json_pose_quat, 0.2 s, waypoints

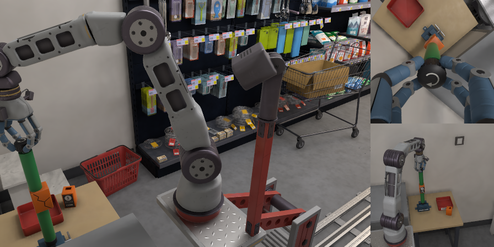R 740 -252 469, 0 0 -100, -75 66 0, 22, tips 19 -19 146, 18 19 146, -18 19 146, -18 -20 146. Camera 770 646 926, -50 -74 -46, -83 56 0
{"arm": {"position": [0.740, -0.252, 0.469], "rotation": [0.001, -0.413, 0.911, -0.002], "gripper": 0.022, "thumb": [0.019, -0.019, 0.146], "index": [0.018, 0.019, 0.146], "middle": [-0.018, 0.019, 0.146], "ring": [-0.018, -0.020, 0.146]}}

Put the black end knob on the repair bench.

{"arm": {"position": [0.740, -0.252, 0.473], "rotation": [0.001, -0.411, 0.912, -0.002], "gripper": 0.007, "thumb": [0.019, -0.009, 0.142], "index": [0.018, 0.001, 0.139], "middle": [-0.018, 0.003, 0.139], "ring": [-0.018, -0.002, 0.139]}}
